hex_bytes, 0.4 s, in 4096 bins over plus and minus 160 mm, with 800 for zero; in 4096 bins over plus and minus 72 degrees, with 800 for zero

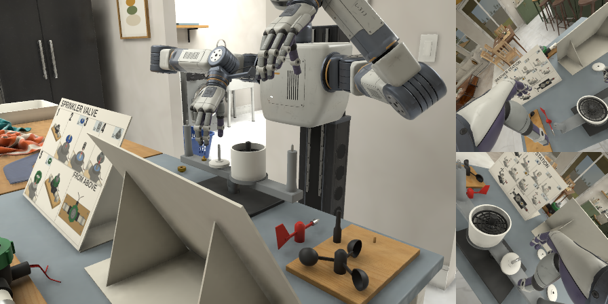R -51 258 1003, -1 100 0, -46 -1 -89, 77, tips 15 0 124, 24 93 126, 6 93 125, -10 40 63, -22 39 56. L 109 70 809, 0 100 0, 74 0 67, 96, tips 15 12 123, 21 -106 124, 4 -106 125, -13 -107 122, -28 -104 102. Camera 417, -1 29 96, 100 3 0

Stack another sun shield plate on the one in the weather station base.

4238155E78088037BC2E780080080080080080080080080080180481C8057FA825800800800800800800000800800800800800800800800800800800800800800800
